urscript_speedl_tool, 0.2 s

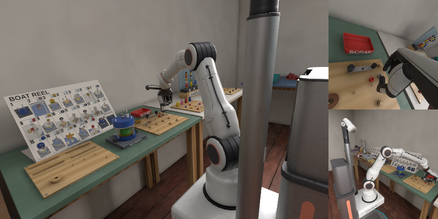R -41 395 1211, -2 100 2, -8 -3 100, 11, tips 24 44 154, 25 90 157, 9 61 105, -14 57 94, -30 55 84. Base. Camera 426, -2 30 95, 100 8 0

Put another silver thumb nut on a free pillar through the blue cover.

speedl(in_tool([-0.009, 0.003, 0.003, 0.00, 0.00, 0.06]), a=5)
rq_move(235)
set_thumb([0.000, 0.000, 0.000])
set_index([0.000, 0.000, 0.000])
set_middle([0.000, 0.000, 0.000])
set_ring([0.000, 0.000, 0.000])
set_little([0.000, 0.000, 0.000])
set_base([0.000, 0.000, 0.00])
